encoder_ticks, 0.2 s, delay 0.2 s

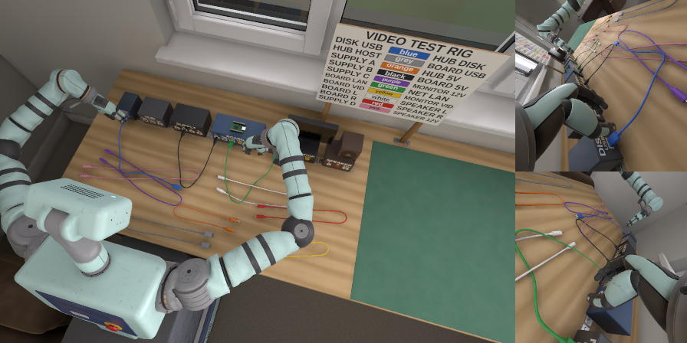R joints 83 72 -46 81 147 -96 -35, 606 -262 853, 6 0 -100, 0 100 0, 24, tips 13 22 104, 20 58 105, 6 57 105. L joints 88 74 -57 77 -85 95 81, 610 279 846, 5 0 -100, 2 100 0, 26, tips 13 -20 104, 20 -58 105, 5 -59 105. Torso joints 91. Base. Camera 170 -403 1792, 36 11 -93, 26 -96 -1
2987,2868,1521,2970,3718,951,1652,24,13,22,104,20,58,105,6,57,105,3047,2893,1403,2925,1082,3126,2967,26,13,-20,104,20,-58,105,5,-59,105,91,0,0,2048

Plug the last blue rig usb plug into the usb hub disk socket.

2987,2867,1521,2969,3717,950,1652,24,13,21,104,20,58,105,5,58,105,3037,2912,1417,2964,1088,3102,3005,26,13,-20,104,20,-58,105,5,-59,106,91,0,0,2048
